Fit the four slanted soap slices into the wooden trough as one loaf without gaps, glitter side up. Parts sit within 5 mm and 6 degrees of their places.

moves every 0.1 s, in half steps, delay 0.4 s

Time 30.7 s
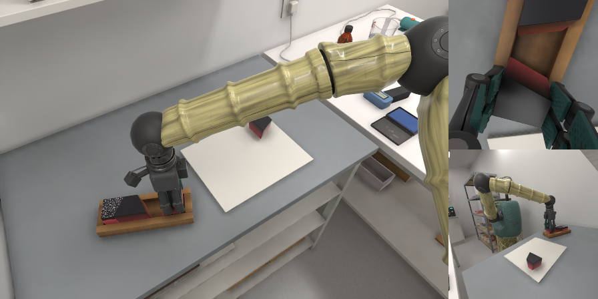C550 R464658346500600500483500599054e578563350

R500510500
R500504500
hold
hold
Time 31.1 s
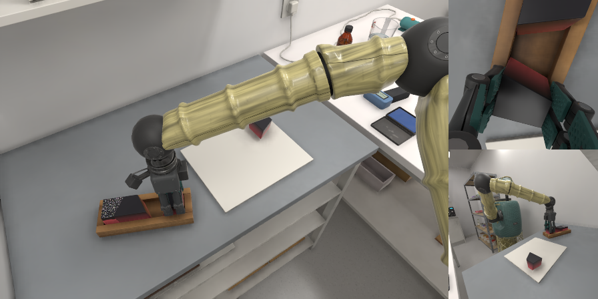C550 R464660346500600500483500599054e577564351

R500502500500500500512
hold
hold
hold
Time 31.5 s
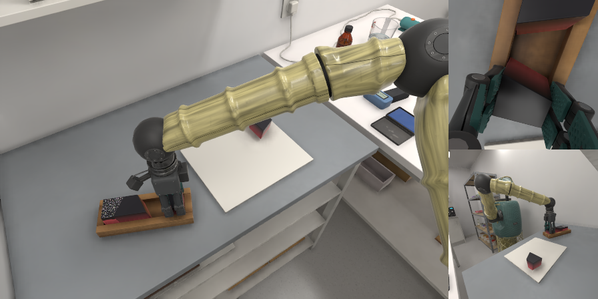C550 R464662346500600500483500599054e577564351

R500492500
R500478500
R503458503500500500514e513488494
R509436511500504500500e524482491
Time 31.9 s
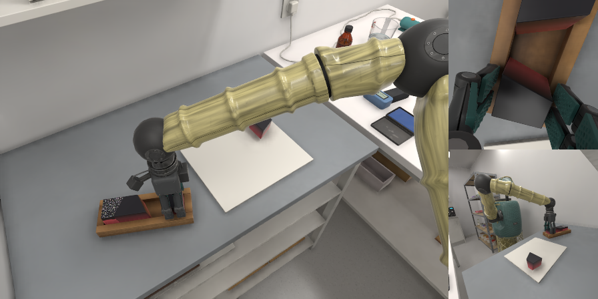C550 R464662346500600500483500599066e577565351

R523432525500512500500e535478489
R537448542500520500500e543482493
R553470560499528498500e553490498
R563488572499534498500e558496501
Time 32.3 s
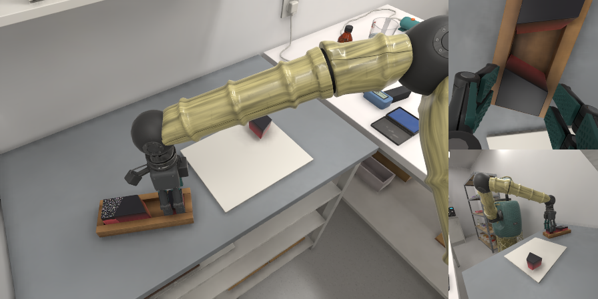C550 R464655347500600500484500599073e579563350

R570498580500536500500e561502501
R571500582500536500500e561504501
R572500583502538499500e557504499
R572500583502538499500e551504499
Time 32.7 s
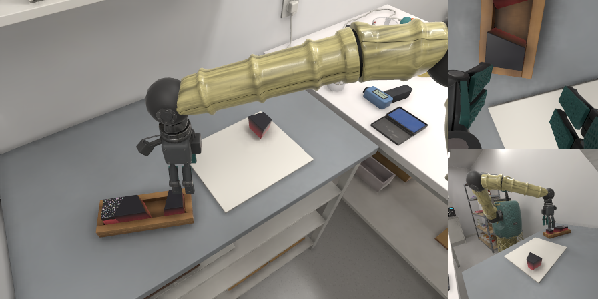C550 R474646357500600499501501600080e588559348

R571500582502538499500e548504499
R570500580502536499500e546506498
R570500580502536499500e543506498
R572500580502538499500e540508498
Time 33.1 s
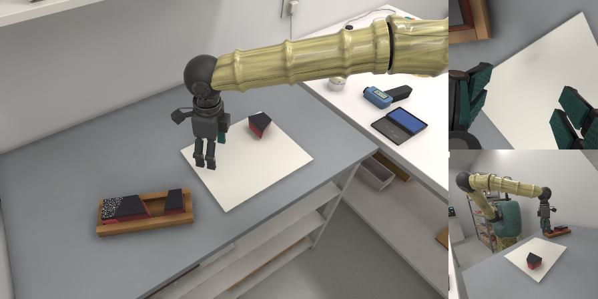C550 R489646376500600499529501596080e602560349

R571502582502538499500e536510499
R571510582500538500500e530512501
R566518575500534500500e524514504
R559524568502530499500e521516506
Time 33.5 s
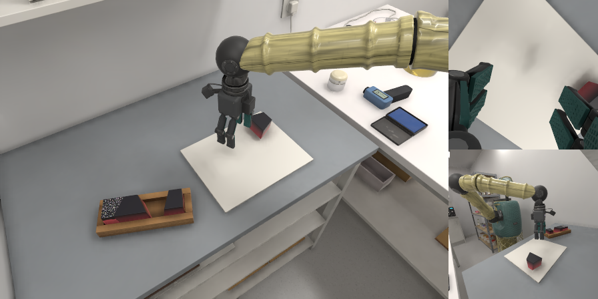C550 R505646394500600500555500583080e612562349

R546522552502524499500e514514507
R528514534502516499500e508508504
R514506517502508499500e504506502
R504502505
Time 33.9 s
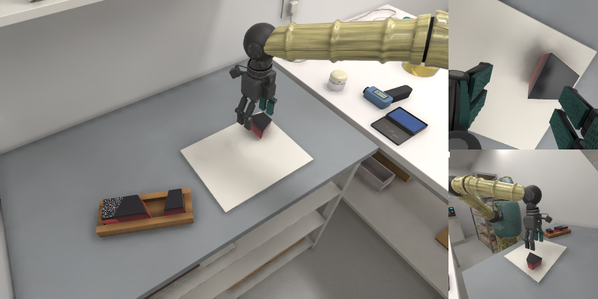C550 R520649411499600499576501565080e619565349

hold
hold
hold
R499498498
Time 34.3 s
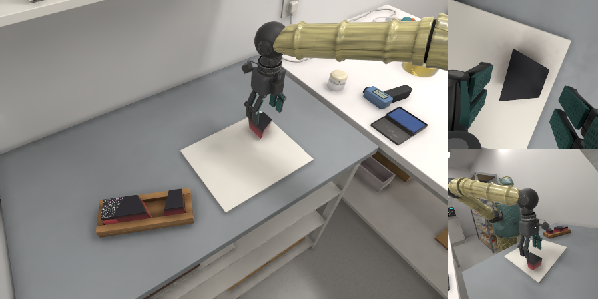C550 R526651418500600500582501557080e622567350

hold
R499498498
R496498498
hold
R499498498
hold
R500502500
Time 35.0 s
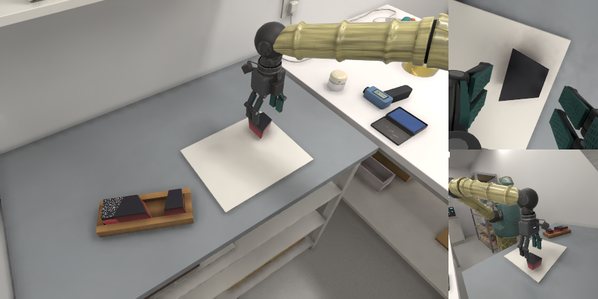C550 R526651417500600500582500557080e622567350

R500516500
R500532500500500500491
R500544500
R500546500500500500486
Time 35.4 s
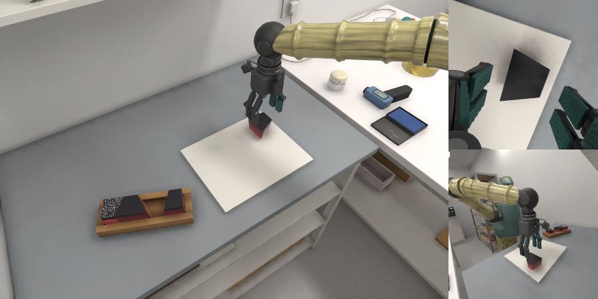C550 R525651417500600500582500557080e622567350

R502538499e502518509
R502526499
R500514500
hold
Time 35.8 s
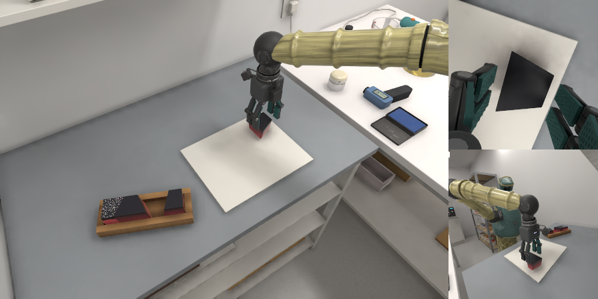C550 R525659418500600500582500557068e621569352

hold
R499498498500500500460
R499498498500500500460
R500498500500500500460
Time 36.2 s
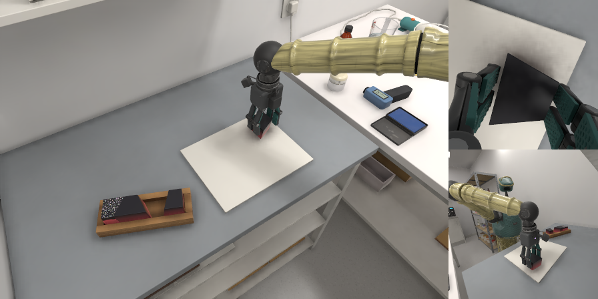C550 R526664418500600500582500557065e621572353

R500498500500500500460
R500498500500500500490
R499500498500500500490
R499498498500500500490
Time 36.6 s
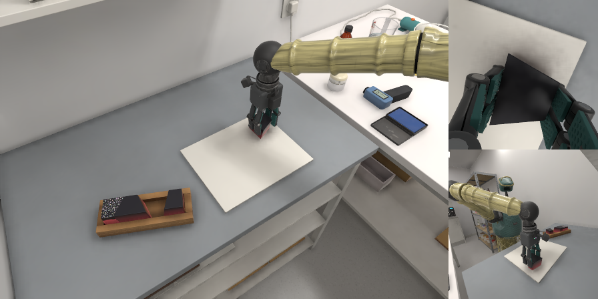C550 R525664417500600500582500557054e621571353

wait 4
R499484498
R499466498
R497438497500502500500e504478486
R494418492500506500500e502470483
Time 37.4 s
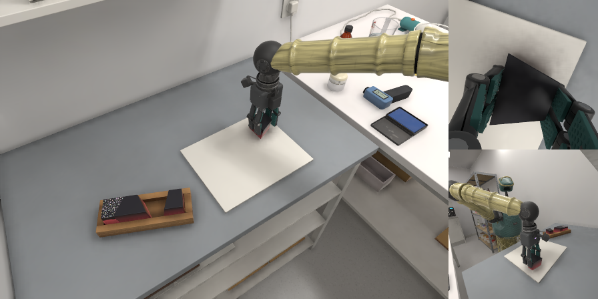C550 R526664418500600499582500557054e621572353

R481422480500516500500e492464481
R462438464500528500500e478460480
R442466447502540499500e462458480
R427486431500552500500e449454480
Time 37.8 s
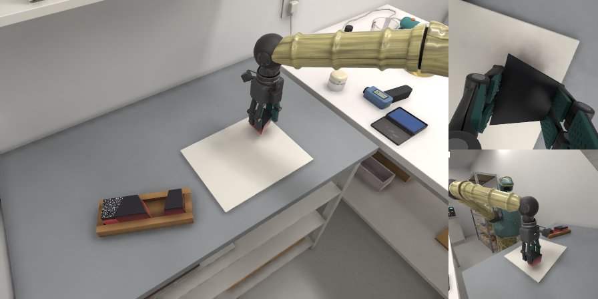C550 R525657417500600500582501557054e621569351

R420496423500558500500e440452478
R419498422500560500500e434454474
R418496420500562500500e430454470
R418498420498562501500e428454467
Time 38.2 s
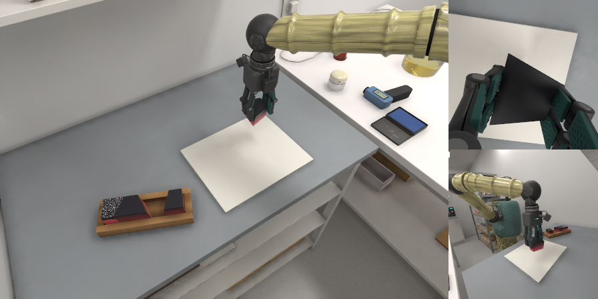C550 R518644410500600500592500539054e617560347

R419498422498560501500e424454462
R418498420500560503500e420456457
R418496420501562502500e419458453
R419498419500562500500e414460450
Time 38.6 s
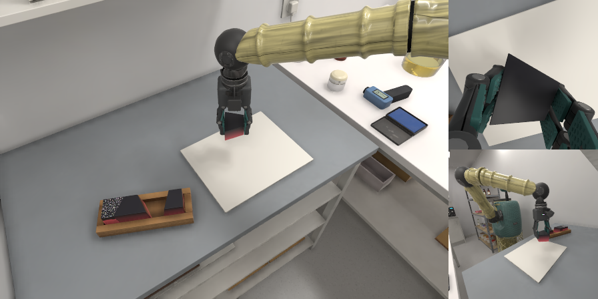C550 R500643393500600500600500494054e602549341

R419498422500560500500e413464445
R417498423500562503500e410466439
R418502420500562503500e409470435
R419506422500560500500e411478434
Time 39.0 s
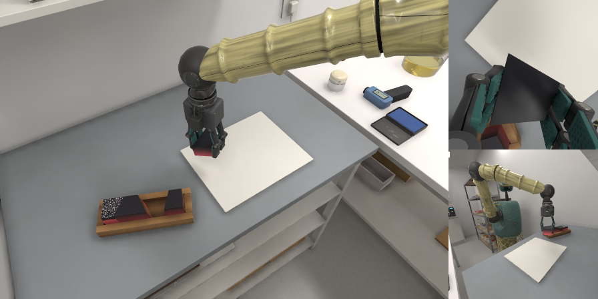C550 R482643375500600500586500449054e584539331

R427514431500554500500e415486438
R437518440498548501500e427492447
R456514456500534503500e450496461
R474508472501520502500e469498476
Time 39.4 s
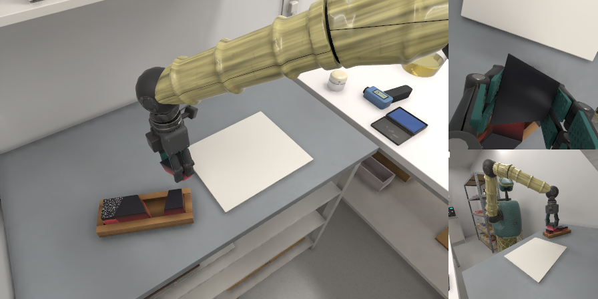C550 R467644360500600500558500419054e564532318

R490502488
R497500497500502500500
hold
hold
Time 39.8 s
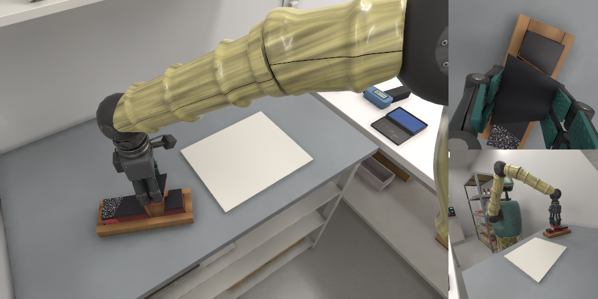C550 R452647346500600500523500403054e548530306

hold
hold
R501500502
hold
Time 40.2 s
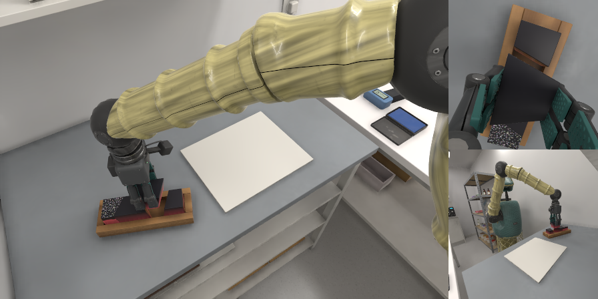C550 R449648343500600500517500401054e546530305

hold
R502498499
hold
R500500500
R500516497
R501530494498500501500
R502538496
